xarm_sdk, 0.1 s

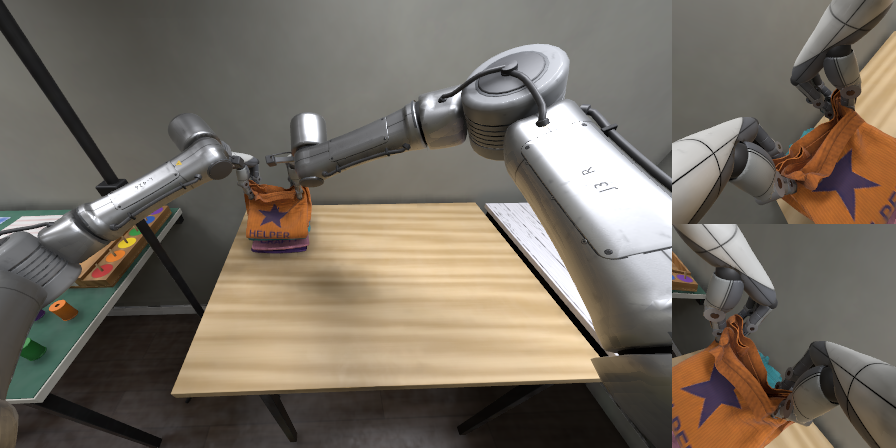R 752 95 171, 3 1 -100, 94 33 3, 3, tips 16 35 136, 27 52 135, 7 56 137, -12 52 132. L 751 223 171, 4 -2 -100, -95 32 -4, 4, tips 16 -36 135, 26 -55 136, 6 -57 137, -11 -52 132. Base. Camera 142 0 560, 76 -2 -65, -3 -100 0
right.set_servo_cartesian([751.7, 94.5, 170.8, 178.0, 0.0, 109.1])
right.set_gripper_position(22)
right.move_thumb(15.8, 35.3, 136.3)
right.move_index(27.4, 51.9, 134.9)
right.move_middle(7.3, 56.4, 136.9)
right.move_ring(-11.5, 51.7, 131.6)
left.set_servo_cartesian([751.1, 223.0, 171.1, -177.6, -0.2, -108.8])
left.set_gripper_position(33)
left.move_thumb(16.0, -36.0, 135.4)
left.move_index(25.6, -55.3, 136.1)
left.move_middle(5.9, -57.1, 136.6)
left.move_ring(-11.3, -51.7, 131.8)
base.move(0.0, 0.0, 0.0)

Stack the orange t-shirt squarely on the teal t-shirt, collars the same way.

right.set_servo_cartesian([760.8, 93.2, 163.7, 178.7, 0.3, 109.1])
right.set_gripper_position(0)
right.move_thumb(19.9, 68.5, 124.2)
right.move_index(21.2, 39.1, 128.7)
right.move_middle(6.3, 46.4, 131.1)
right.move_ring(-11.5, 50.8, 130.9)
left.set_servo_cartesian([760.1, 223.8, 163.8, -178.3, 0.0, -108.8])
left.set_gripper_position(0)
left.move_thumb(18.9, -64.3, 124.5)
left.move_index(21.5, -40.3, 129.3)
left.move_middle(5.6, -47.4, 131.9)
left.move_ring(-11.3, -52.3, 131.7)
base.move(0.2, 0.0, 0.0)
